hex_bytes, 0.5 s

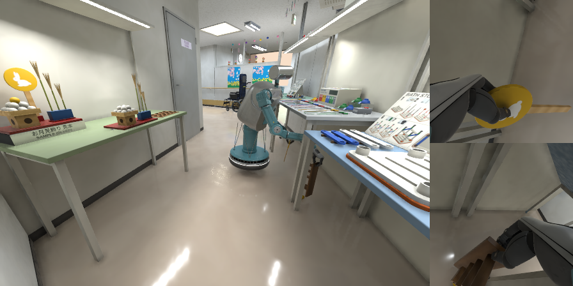R 843 656 1150, 2 100 5, 40 3 -92, 6, tips 15 33 124, 22 54 125, 5 55 125. L 880 689 1723, 19 88 44, -90 -2 43, 3, tips 14 -35 124, 19 -53 126, 4 -54 125. Base. Camera 1036, -1 37 93, 100 1 0

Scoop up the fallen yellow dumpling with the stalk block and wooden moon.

7ED8AB97B800800800FFF800800800800800800800800800800800800800800800FFF800800800800800800800800800800800800
